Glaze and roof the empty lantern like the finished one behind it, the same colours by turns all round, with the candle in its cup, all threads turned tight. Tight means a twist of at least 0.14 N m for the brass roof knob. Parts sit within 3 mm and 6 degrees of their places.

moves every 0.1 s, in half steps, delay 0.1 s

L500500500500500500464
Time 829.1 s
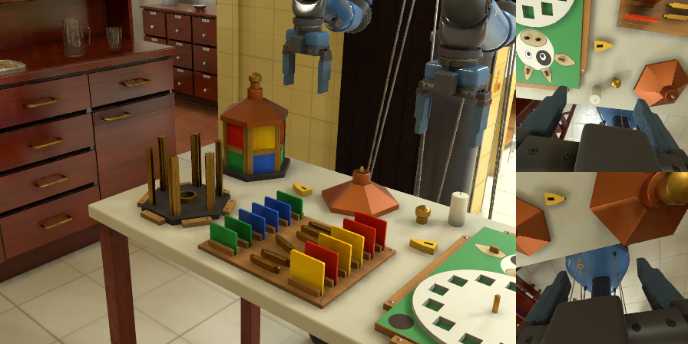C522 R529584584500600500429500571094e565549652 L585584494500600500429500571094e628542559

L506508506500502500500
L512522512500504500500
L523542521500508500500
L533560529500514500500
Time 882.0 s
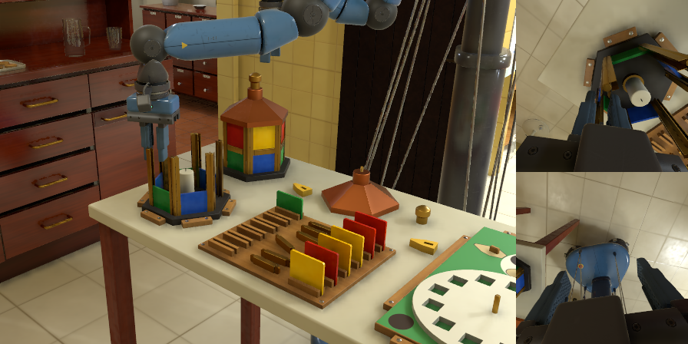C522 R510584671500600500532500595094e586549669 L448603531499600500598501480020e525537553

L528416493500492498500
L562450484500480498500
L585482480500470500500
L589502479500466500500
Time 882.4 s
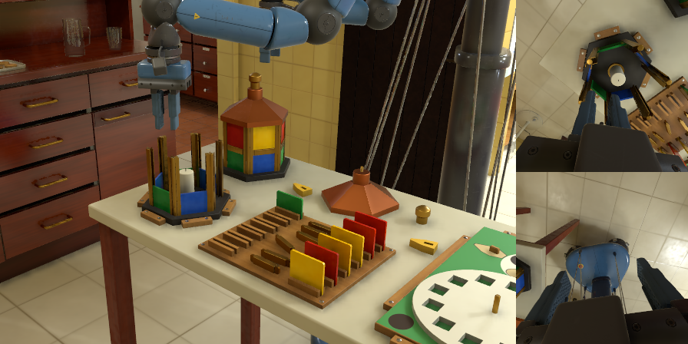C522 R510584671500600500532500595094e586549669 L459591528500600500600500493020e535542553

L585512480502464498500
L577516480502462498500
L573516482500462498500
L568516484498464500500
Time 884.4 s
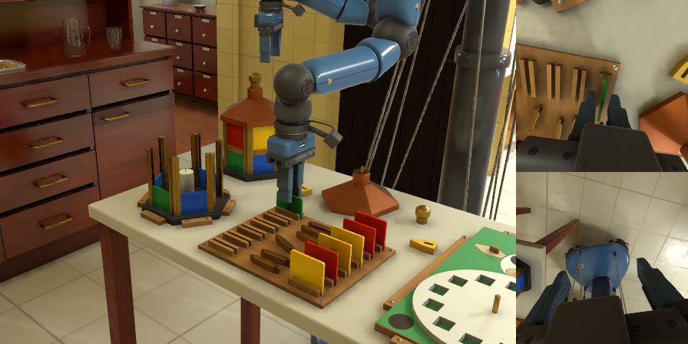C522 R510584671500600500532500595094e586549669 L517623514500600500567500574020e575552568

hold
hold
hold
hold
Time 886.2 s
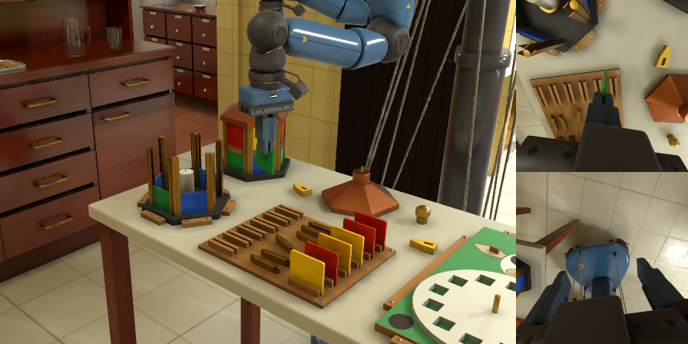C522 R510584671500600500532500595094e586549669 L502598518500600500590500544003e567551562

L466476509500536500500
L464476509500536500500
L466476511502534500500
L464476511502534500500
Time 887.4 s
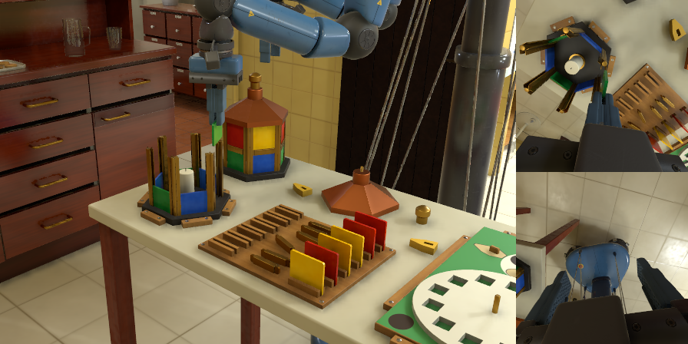C522 R510584671500600500532500595094e586549669 L480587524500600500598500480003e550548556

hold
L498508498
L498520498
L498522498
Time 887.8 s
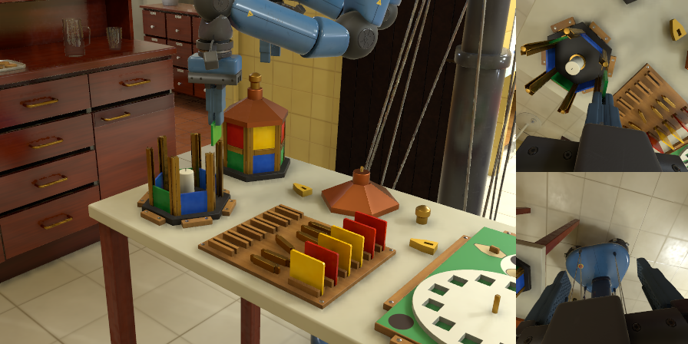C522 R510584671500600500532500595094e586549669 L480588524500600500598500480003e550548556

L500524500
L500542500
L500564500
L500578500500502502500
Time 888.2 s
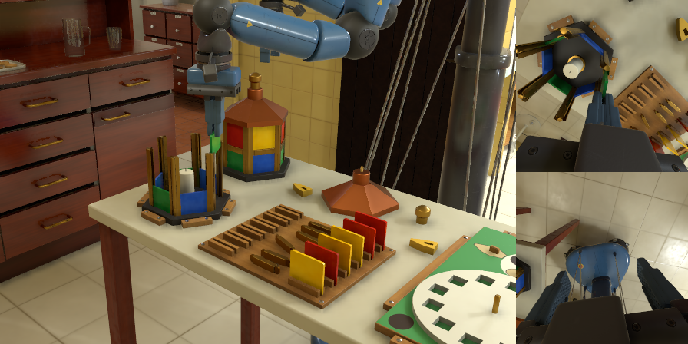C522 R510584671500600500532500595094e586549669 L479597524500600500598500480003e552549557

L500588500
L500586500
L500574500
L500554500
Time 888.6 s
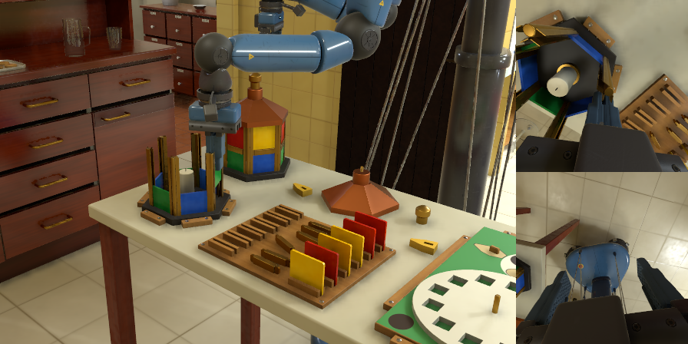C522 R510584671500600500532500595094e586549669 L479615524500600500598500479003e552549557

L502532500
L502514500
hold
hold
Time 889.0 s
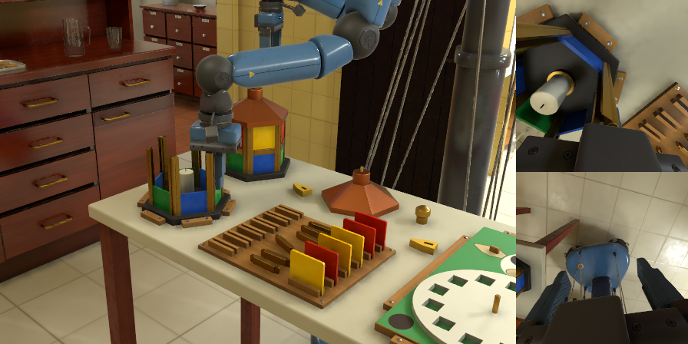C522 R510584671500600500532500595094e586549669 L479621524499600500598501479003e551549556

hold
L500502500500500498517
hold
hold
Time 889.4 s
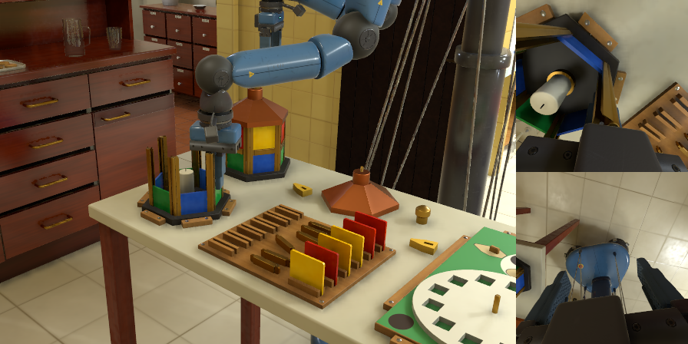C522 R510584671500600500532500595094e586549669 L479621524500600500598500479003e551548556

hold
L500500500
hold
L500486500
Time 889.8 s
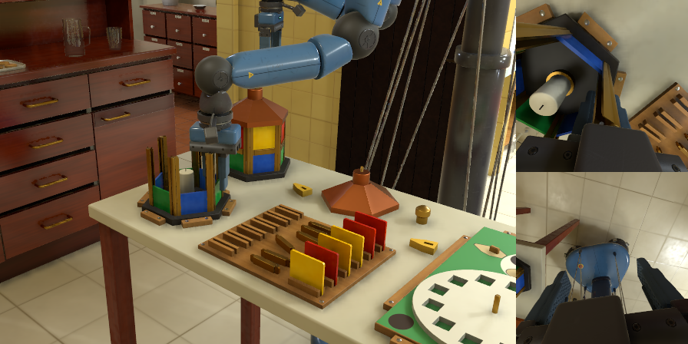C522 R510584671500600500532500595094e586549669 L479622524500600500598500479020e551548556

L500464500
L500436500
L500412500
L502402498500498500500
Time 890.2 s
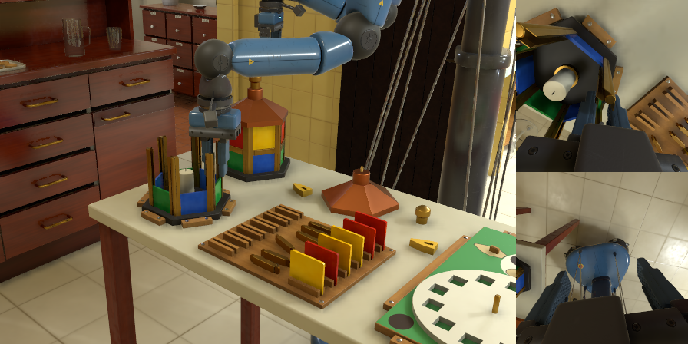C522 R510584671500600500532500595094e586549669 L479609524500600500598500479020e552549557

L506404496
L521432483500492500497
L541472463500482500497
L555510452500472498500
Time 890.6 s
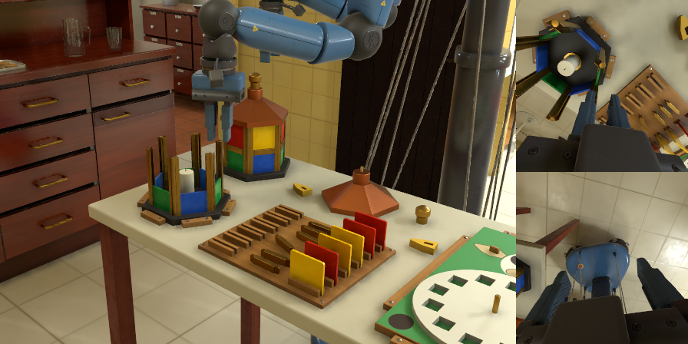C522 R510584671500600500532500595094e586549669 L484594520499600500599501486020e554549556

L560534448500466498500
L557542450500464500500
L553542454500464500500
L549540457500464500500
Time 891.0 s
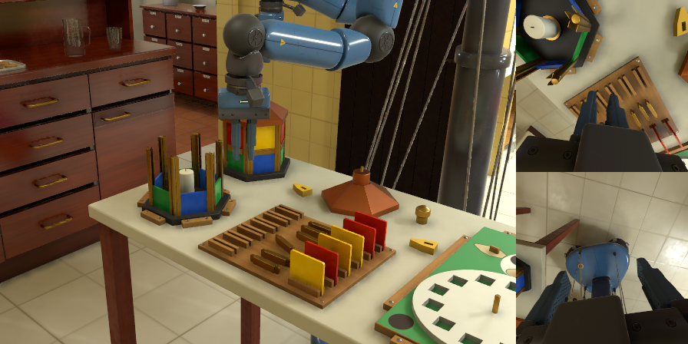C522 R510584671500600500532500595094e586549669 L496603509500600501599500513017e560550557

L547538459498464500500
L549538459498464500500
L549538457500464500500
L549540455500464500500
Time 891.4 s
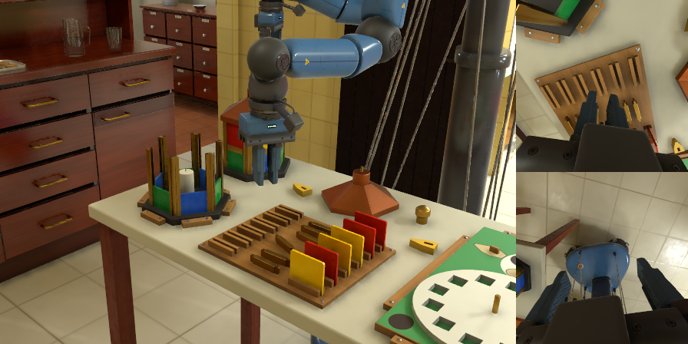C522 R510584671500600500532500595094e586549669 L507611500500600501592500540017e563551557

L551540455498464500500
L553542454498464500500
L557546450500466498500
L551540453500474498500
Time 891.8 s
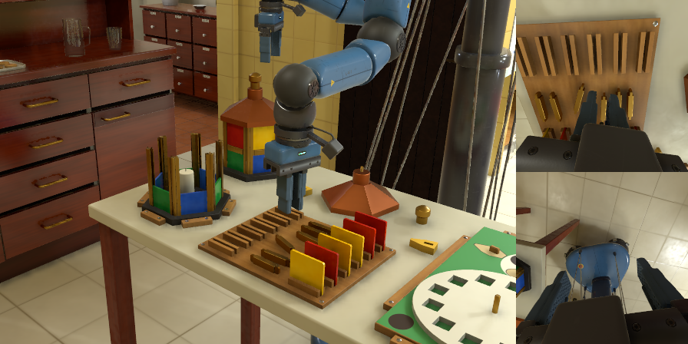C522 R510584671500600500532500595094e586549669 L519621490500600501578500563017e564550554

L539530465498482500500
L525518481
L510506492500498500500
hold
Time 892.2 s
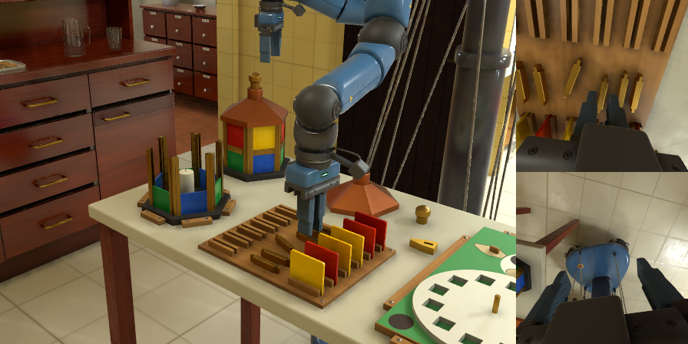C522 R510584671500600500532500595094e586549669 L525626484500600500572500569017e564550552

hold
hold
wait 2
L498500500
hold
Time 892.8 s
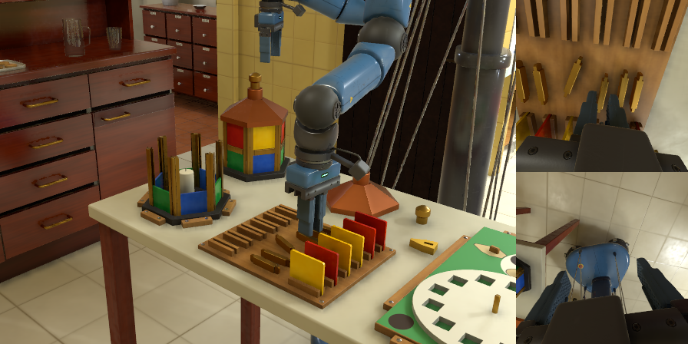C522 R510584671500600500532500595094e586549669 L525626484500600500572500569017e564550552

hold
hold
L500512500
L502522500
L502524502
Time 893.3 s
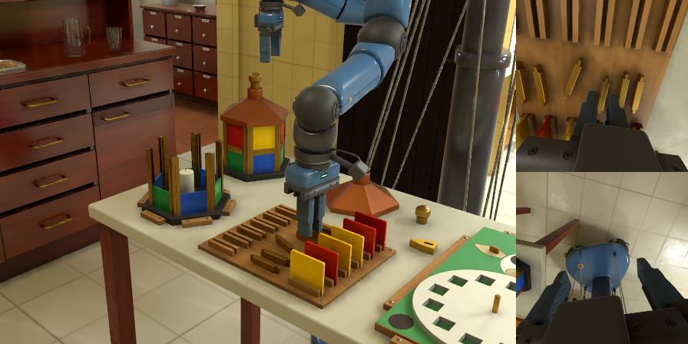C522 R510584671500600500532500595094e586549669 L524628484500600500572500569017e564550551

L502522500498502500500
hold
L500504502
L500500502
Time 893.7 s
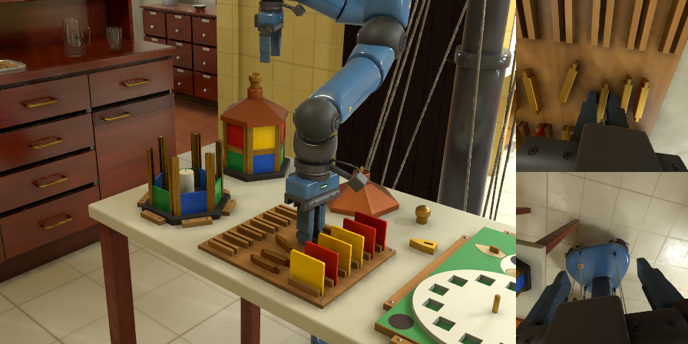C522 R510584671500600500532500595094e586549669 L525631484500600499573501568017e564550551

hold
L500500500500500500483
L500500500
hold
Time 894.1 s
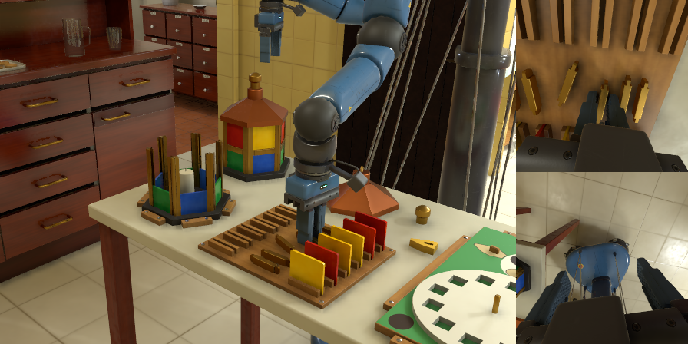C522 R510584671500600500532500595094e586549669 L525631485500600499573500568017e564550551

hold
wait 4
L500494500
L500474500
L498450502502500500500
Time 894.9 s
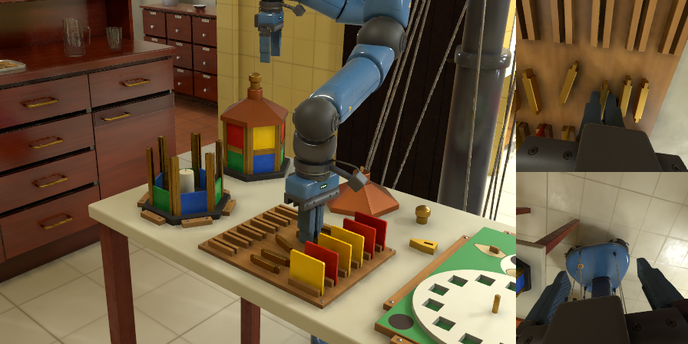C522 R510584671500600500532500595094e586549669 L525630485500600499573500568009e564550552

L480426511502504500500
L457416525500510500500
L437426538500516498500
L423440548502522498500
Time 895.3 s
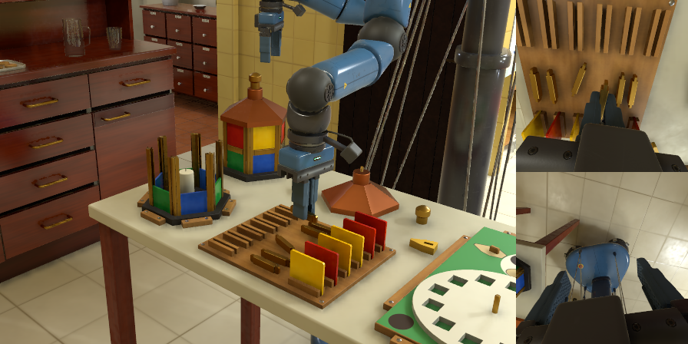C522 R510584671500600500532500595094e586549669 L518614488500600499576501565009e564550554

L414448552502528500500
L412452552502532502500
L412454552502536502500
L412454552500538500500
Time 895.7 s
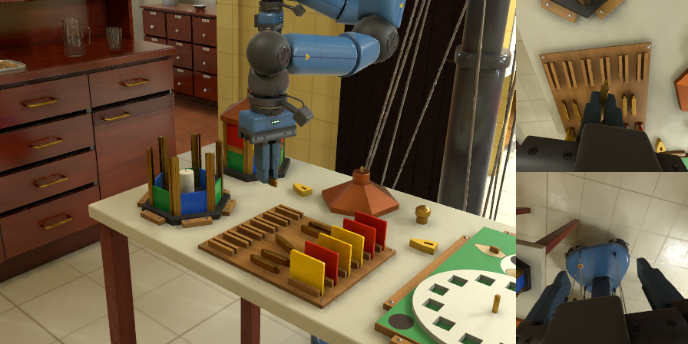C522 R510584671500600500532500595094e586549669 L500603499500600500589500547009e558549553

L412462552500538500500
L414472552502536500500
L414482552502538500500
L412490552500538502500
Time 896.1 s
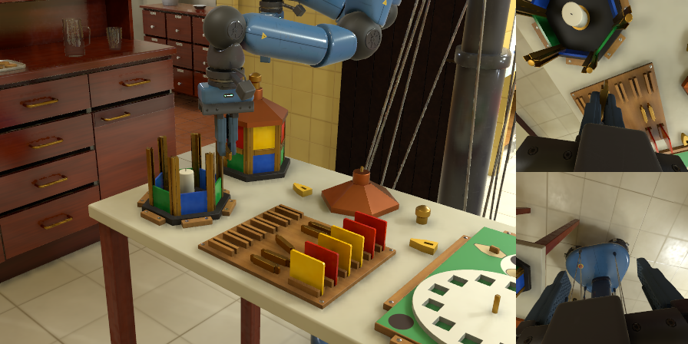C522 R510584671500600500532500595094e586549669 L481596511501600500598499520009e547547551

L408496555500536502500
L406498555500534500500
L406500555500532500500
L414500552502526502500
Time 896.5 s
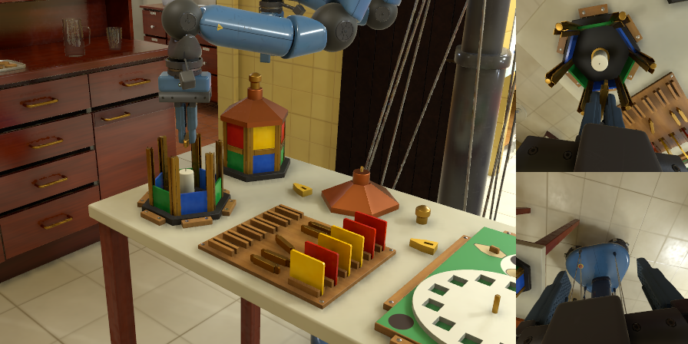C522 R510584671500600500532500595094e586549669 L461595523501600500600499492009e533541552

L435502540502518502500
L457502527500510502500
L480502513500504502500
hold
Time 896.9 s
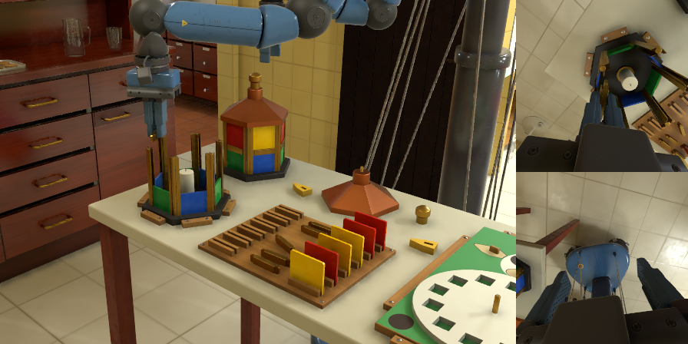C522 R510584671500600500532500595094e586549669 L448596531500600500598500480009e524537553

hold
L502498498500500500500
L500500498
L500508498
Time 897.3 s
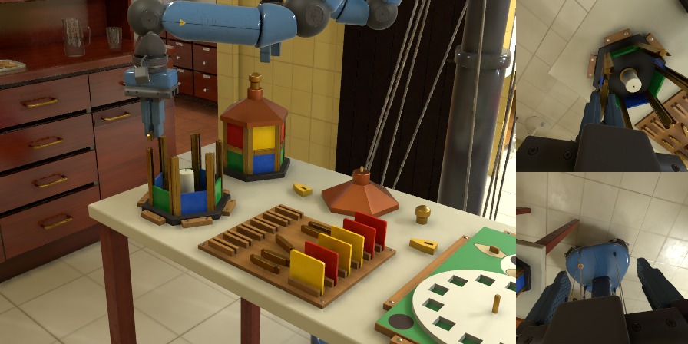C522 R510584671500600500532500595094e586549669 L448596531500600500598500480009e525537552

L502516498
L502520500
L502522500
L502538500
